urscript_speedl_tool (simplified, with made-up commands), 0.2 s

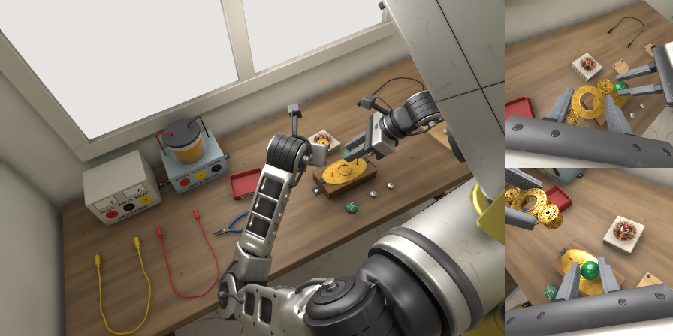R 154 640 549, -64 75 17, 27 0 96, 30. L 49 582 518, 27 72 64, 92 0 -39, 51. Base. Camera 737, -12 77 63, 99 16 0

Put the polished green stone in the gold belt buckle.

right: speedl(in_tool([-0.013, -0.063, 0.070, 0.11, -0.01, -0.13]), a=5)
right: rq_move(208)
left: speedl(in_tool([0.000, 0.000, 0.000, 0.00, 0.00, 0.00]), a=5)
left: rq_move(160)
set_base([0.000, 0.000, 0.00])
